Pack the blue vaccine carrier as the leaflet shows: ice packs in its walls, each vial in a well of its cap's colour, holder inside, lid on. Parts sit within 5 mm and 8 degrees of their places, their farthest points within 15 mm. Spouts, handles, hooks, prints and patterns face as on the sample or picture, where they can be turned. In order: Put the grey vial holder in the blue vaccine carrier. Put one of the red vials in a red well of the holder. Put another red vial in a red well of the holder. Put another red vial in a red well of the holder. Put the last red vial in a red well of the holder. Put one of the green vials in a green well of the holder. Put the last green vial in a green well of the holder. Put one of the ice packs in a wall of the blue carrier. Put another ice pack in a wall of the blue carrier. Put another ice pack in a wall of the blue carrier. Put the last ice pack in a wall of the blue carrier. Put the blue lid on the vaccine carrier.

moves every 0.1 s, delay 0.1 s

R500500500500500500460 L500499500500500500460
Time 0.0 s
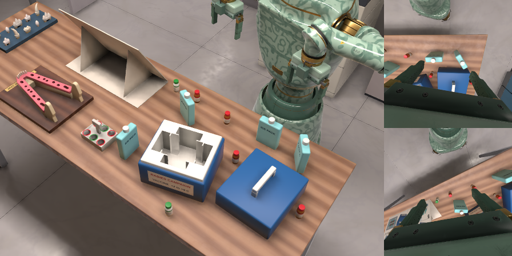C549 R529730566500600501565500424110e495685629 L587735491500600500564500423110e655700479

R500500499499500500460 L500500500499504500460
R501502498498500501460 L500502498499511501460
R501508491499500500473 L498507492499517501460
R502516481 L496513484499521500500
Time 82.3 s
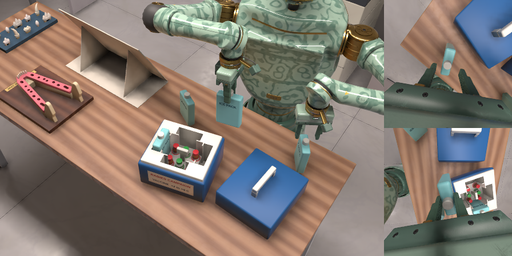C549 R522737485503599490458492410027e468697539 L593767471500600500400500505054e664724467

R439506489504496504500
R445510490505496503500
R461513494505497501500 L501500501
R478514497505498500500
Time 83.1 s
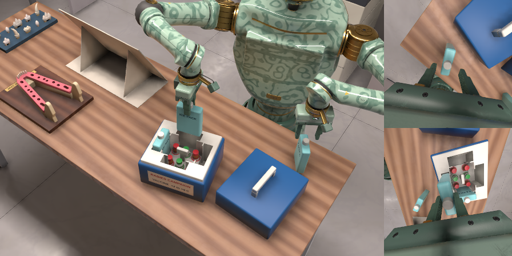C549 R497744480500600500464500407027e464699544 L593767471500600500400500505054e664724467

hold
hold
R500499501
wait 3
R500501501500500499500 L500500500
R500503501 L500502500
R500508502 L500504500
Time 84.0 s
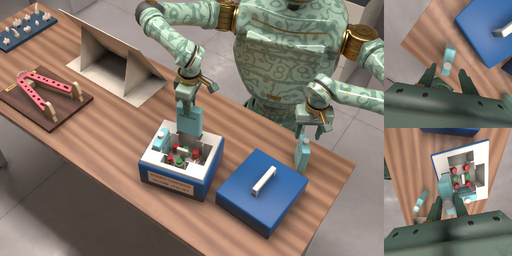C549 R497745480501600500464500407027e463700544 L593768471500600500400500505054e664724467

R500513502 L501507501
R500522502 L502513500
R500532501 L501518499
R501541501 L501518500
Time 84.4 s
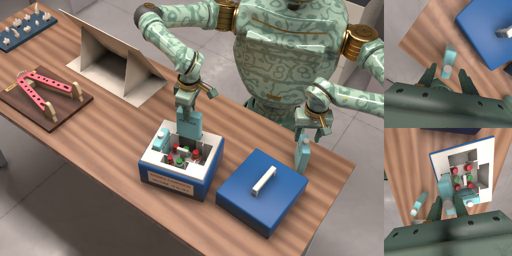C549 R497755481501600500464500407027e462705544 L593773471500600500400500505054e665728467

R501544501 L500515500
R501537501 L501510501
R501525501 L501506501
R500513501 L501503501
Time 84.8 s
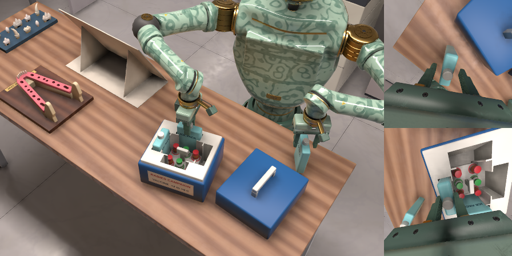C549 R497771481501600500464500407027e460713543 L593778471500600500400500505054e665732467

R500505501 L500502500
hold
hold
hold
L500499501500500500467
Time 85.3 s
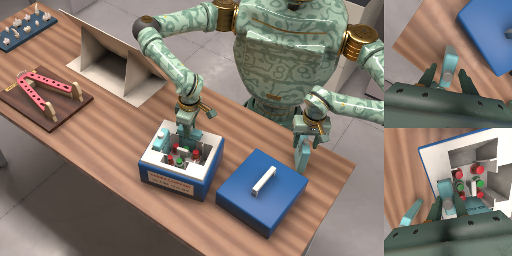C549 R497772481501600500464500407027e460714543 L593779470500600500400500505054e665732467

hold
hold
hold
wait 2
R500501501501499500514 L500498500500500500490
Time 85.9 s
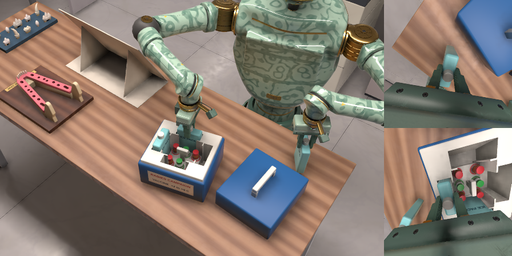C549 R497772481501600500464500407027e460714543 L593779471500600500400500505028e665732467

L500495500
R500500500500500500500 L500487500
L501476500
R501497501 L501460494
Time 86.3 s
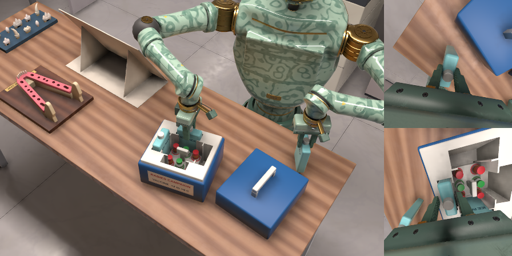C549 R497772481501600501464501407041e460714543 L593775470500600500400500505028e665728467

R501494501 L501449486499500500500
R500484501 L501447475497500501500
R499473500 L501450464494500503500
R498461499499500500500 L501457454493500504500
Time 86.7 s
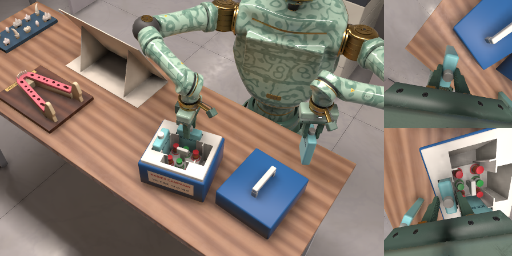C549 R497768481501600500464501407041e460711543 L594755462499600498400499505028e665715468

R495456499498500501500 L502463449492500504500e497493500
R489466499497500501500 L502468449491500504500
R485482499497500501500 L502473453492500503500
R487493500498500501500 L501479464494499502500
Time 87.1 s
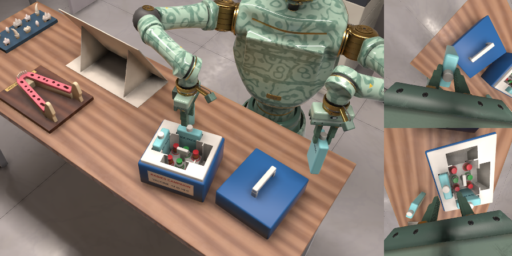C549 R494753480500600497464497407041e460704546 L595741442493599487400494506028e662712467

R492497500 L501486476495499501500
L501492487
L501496495
L500498499
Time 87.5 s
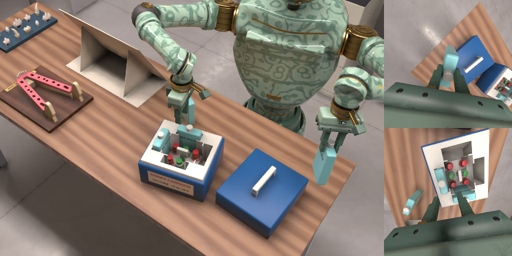C549 R491752480499600496464496407041e460704547 L595736432492598482400493505028e660711467

hold
hold
hold
B500496496
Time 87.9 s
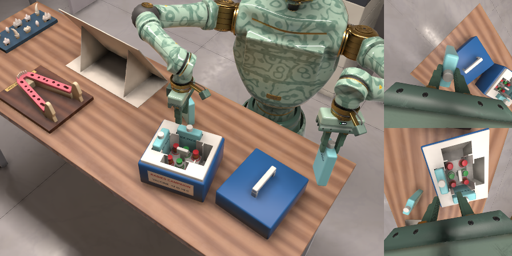C549 R491752480499600496464496407041e460704547 L595735432492598482400493505028e660711467

B501486485
B502471469
B503457453
B502447443
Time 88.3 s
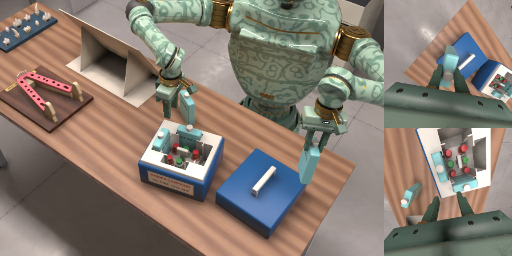C549 R473752491498600496457496410041e447704561 L573736435491598483401493513028e640712465

B502443438
B502444439
B502449444
B502458455
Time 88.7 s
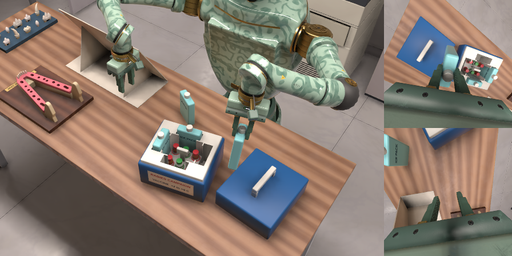C549 R435752522499600496442496419041e423704595 L523735449488598484405494530028e596711466

B502471469
B501487485
hold
hold
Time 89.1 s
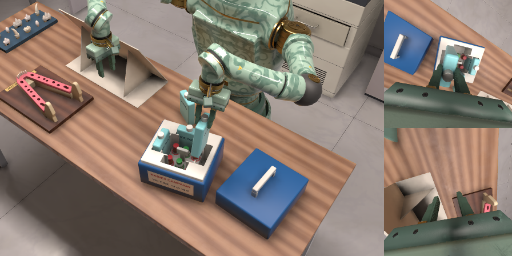C549 R425752533498600496437496422041e416704607 L508735456488598485407494536028e581711468

hold
hold
hold
hold
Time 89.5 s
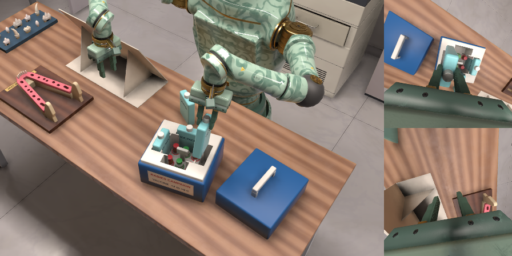C549 R425752533498600496437496422041e416704607 L509736455487598485407493536028e581711468

hold
hold
hold
hold
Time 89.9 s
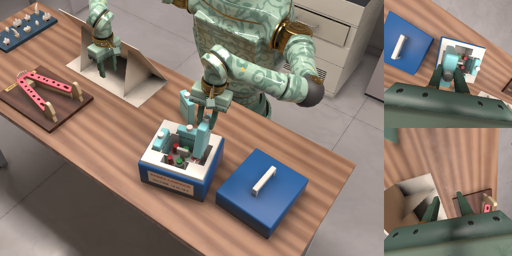C549 R425752533498600496437496422041e416704607 L509736455487598485407493536028e582711468

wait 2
L501500502502500498500
L501503502505500496500
L500510503506500495500
L500518504505500495500
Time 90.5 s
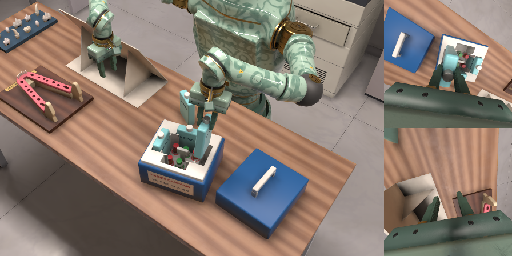C549 R425752533498600496437496422041e416704607 L509738456492599491407496535028e580711468

L500523505505500495500
L500524505506500495500
L500521503505500496500
L500519502503500498500
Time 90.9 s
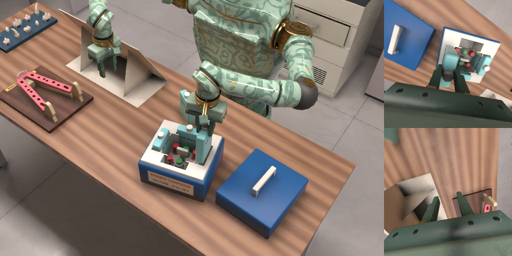C549 R425752533498600496437496422041e416704607 L509748457499600499406499535028e577715468

L501525501
L501535501
L501540501
L500538501
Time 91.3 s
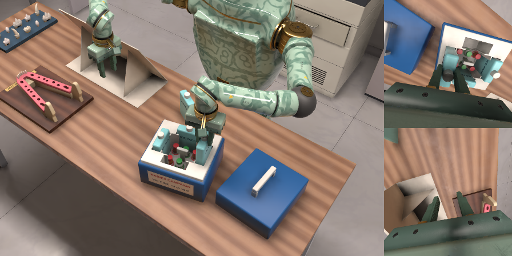C549 R425752533498600496437496422041e416704607 L509762457500600500406500535028e578725467

L500529501
L501519501
L501509500
L501503500
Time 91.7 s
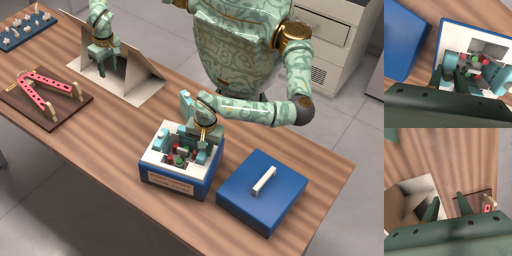C549 R425752533498600496437496422041e416704607 L509772457500600500406500535028e579732467

hold
hold
L500500501500500500514
hold
hold
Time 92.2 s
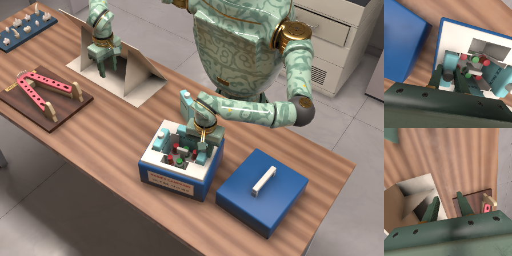C549 R425752533498600496437496422041e416704607 L509772457500600500406500535042e579732467

L501499500
hold
L501497500
L500494501
L500486501
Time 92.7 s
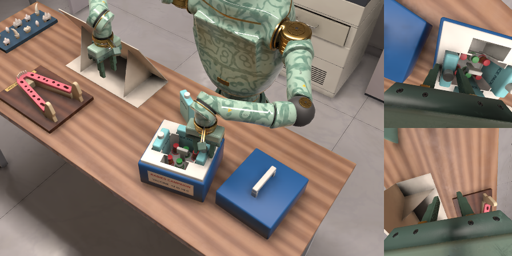C549 R425752533498600496437496422041e416704607 L509772457500600500406500535042e579731467

L500477502
L500473505500498500500
L498475513500495499512
L494480530500490499500
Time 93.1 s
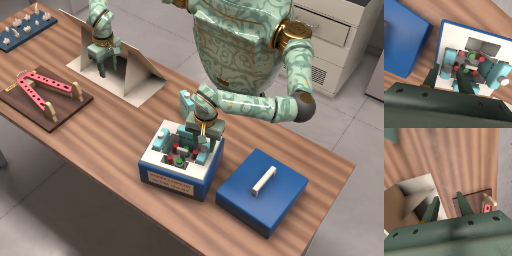C549 R425752533498600496437496422041e416704607 L509763459500600500406500533042e578724467

L490485547500486500500
L488490558500483500500
L488495562501481500500
L488498565501479499500e476483507
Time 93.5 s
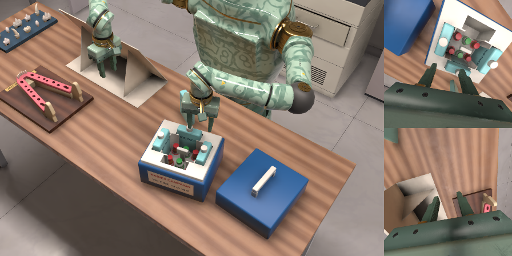C549 R425752533498600497437496422041e416704607 L504757479500600499401500513054e573715468

L488500565501479499500
L487502564500479500500
L487505563500480500500
L488510559501481500500
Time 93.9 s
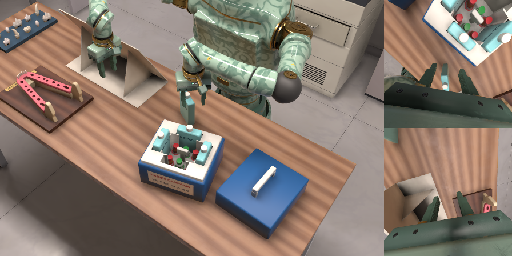C549 R425752533498600497437496422041e416704607 L498758505500600499402500482054e560708473

L489515553501483500500
L493518536501486500500
L496518520501490501500
L499513508501495501500
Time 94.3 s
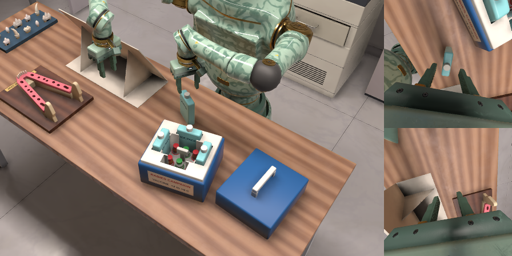C549 R425752533498600496437496422041e416704607 L494764523501600499408500460054e550707478

L500507502
hold
L500500501500500500500
hold
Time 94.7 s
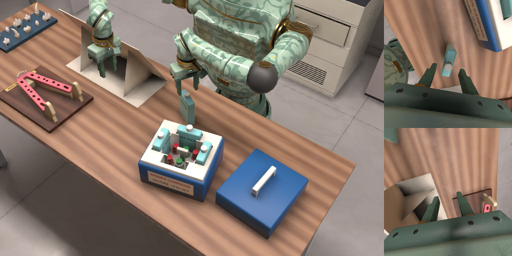C549 R425752533498600496437496422041e416704607 L494767525500600500409500458054e549708478

hold
hold
L500501500
L500505500
L500514501499500501500
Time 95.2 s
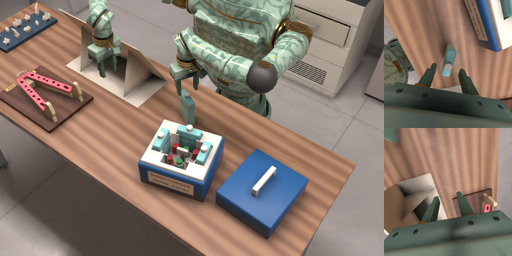C549 R425752533498600496437496422041e416704607 L494768525500600500409500458054e549709478

L500521501
L500523501
L500519501
L500512501
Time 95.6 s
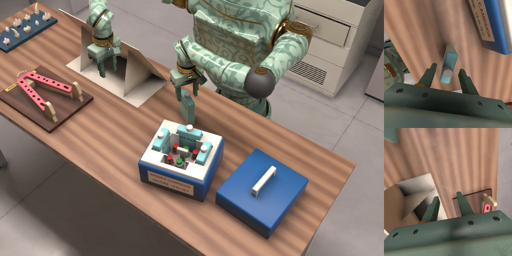C549 R425752533498600496437496422041e416704607 L494777525500600499409499458054e548715478

L500506500
Le500506499
hold
hold
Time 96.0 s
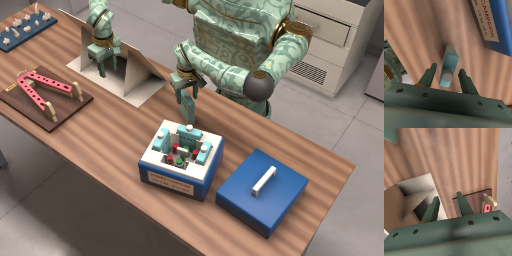C549 R425752533498600496437496422041e416704607 L494779525499600499409499458054e548717478

L501499501500500500467
hold
hold
hold
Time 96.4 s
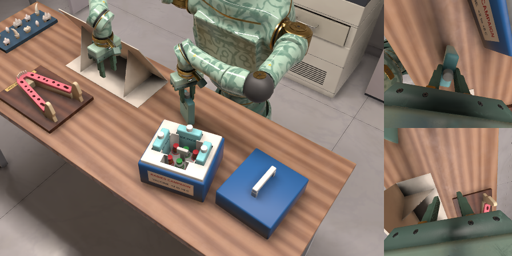C549 R425752533498600496437496422041e416704607 L494779525500600499409499458028e548717478

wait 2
L500498500500500500490
L500494500
L500482500500498500500
L501468500500496500500
L500450496501493500500
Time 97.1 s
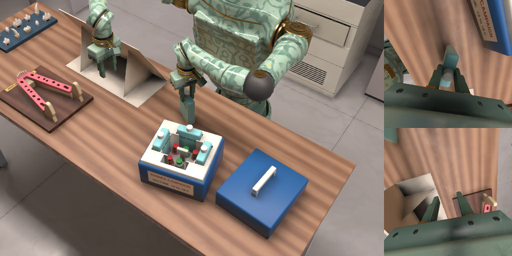C549 R425752533498600496437496422041e416704607 L494774525500600500410500456028e548711478

L499438491501491501500
L496434483499489506500
L494438474498487511500
L494447464498486511500
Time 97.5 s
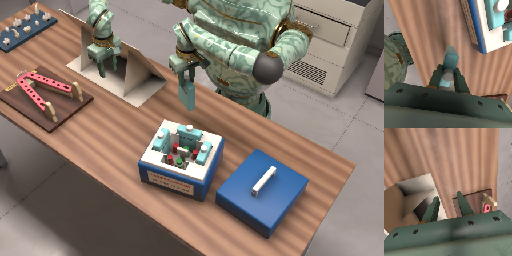C549 R425752533498600496437496422041e416704607 L493749520494600499417495444028e557695479

L493458455498486509500
L492471446498485505500
L492482439499484502500
L493491434500485500500
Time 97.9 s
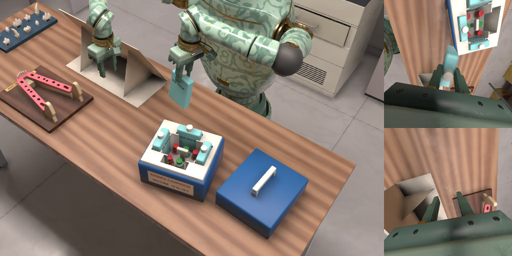C549 R425752533498600496437496422041e416704607 L490734499485599495432485428028e566691478

L493497432500485499500
L493502431500485498500
L493506432501486497500
L493512436502488495500
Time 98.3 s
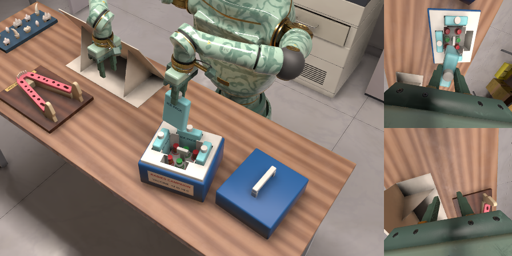C549 R425752533498600496437496422041e416704607 L487733470488599493449488415028e563695477

L495519443503489494500
L497523462503490494500
L499524481504492495500
L500516494503496496500
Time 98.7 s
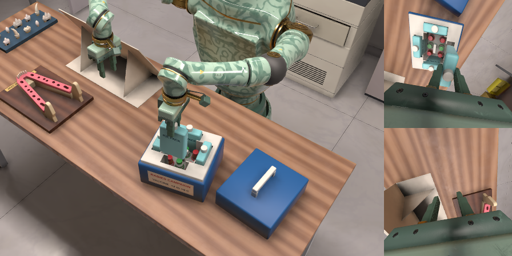C549 R425752533498600497437496422041e416704607 L485741450497600498463497407028e551702479

L500508500
hold
hold
hold
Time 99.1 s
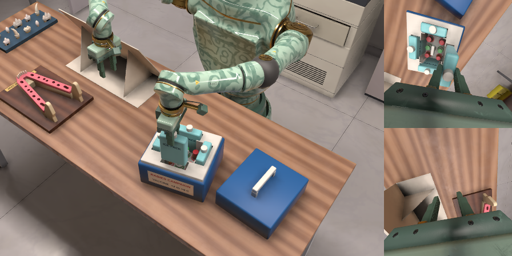C549 R425752533498600496437496422041e416704607 L485744449500600500465500406028e550703479

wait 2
L500501501
L500504501
L501508501
L501512501
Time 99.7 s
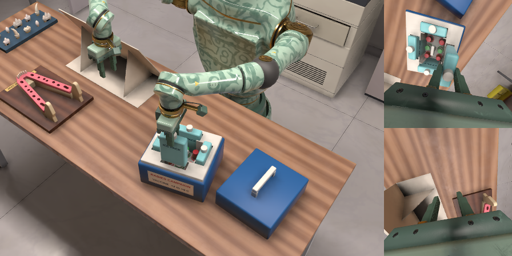C549 R425752533498600496437496422041e416704607 L485747449500600500465500407028e550704479

L501522502
L500531501
L500540501
L501543500
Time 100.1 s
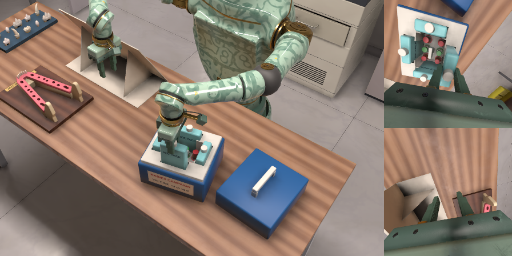C549 R425752533498600496437496422041e416704607 L485760449500600500465500407028e552711476

L501537501
L501525501
L501513501
L501505501
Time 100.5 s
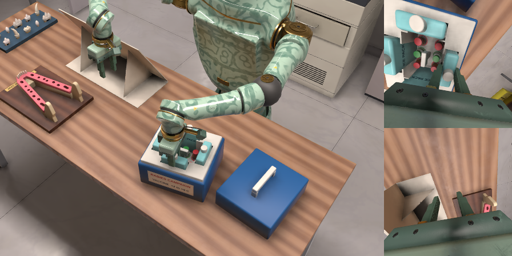C549 R425752533498600496437496422041e416704607 L485772449500600500464500407028e553718475

hold
hold
hold
L501500500500500500514
hold
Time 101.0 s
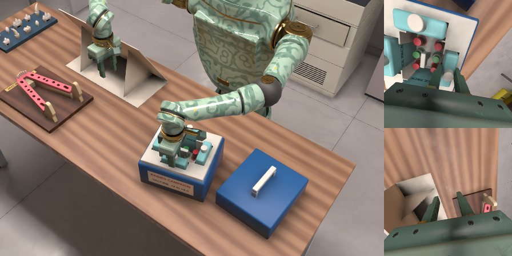C549 R425752533498600496437496422041e416704607 L485772449500600500464500407030e553718474

hold
hold
L500498501
L500496501
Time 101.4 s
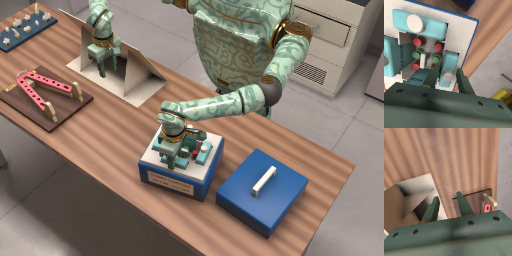C549 R425752533498600496437496422041e416704607 L485772449500600500464500407042e553718474

L500489501
L500479500
L504473500500498500500
L512473498500493500500
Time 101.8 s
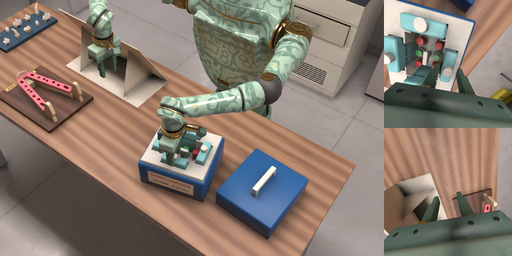C549 R425752533498600496437496422041e416704607 L486765449500600500465500406042e553714475

L528477495500486500504
L546483492500480500500e546481487
L560489489500475499500
L566494488501472499500
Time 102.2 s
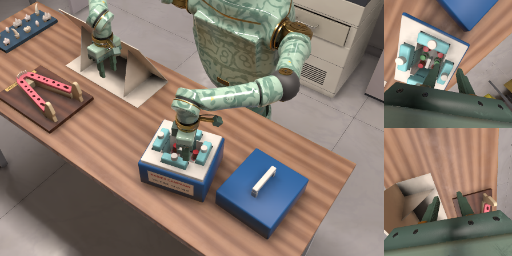C549 R425752533498600496437496422041e416704607 L503758446500600499492499400042e571707470

L567498488501470500500
L568499488501468500500
L568502488501467499500
L567505488501468499500
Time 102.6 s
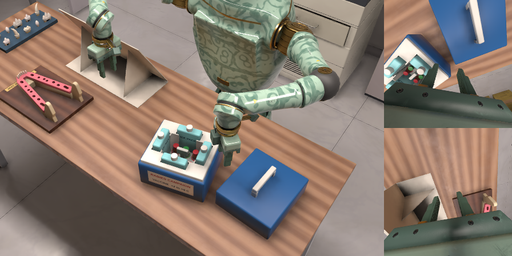C549 R425752533498600496437496422041e416704607 L531757441499600499536500407046e597706470

L563513488500470499500
L557522490500472499500
L542527493501476500500
L524527496501481500500
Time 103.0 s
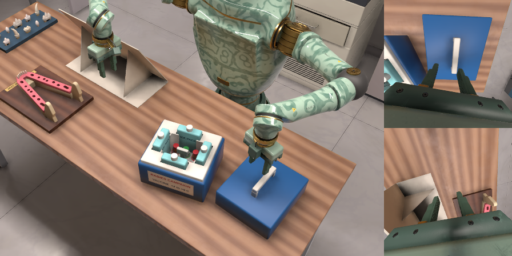C549 R425752533498600496437496422041e416704607 L554766437499600500570500429046e616711474

L510520498500488499500
L503511500500494499500
L501504501
hold
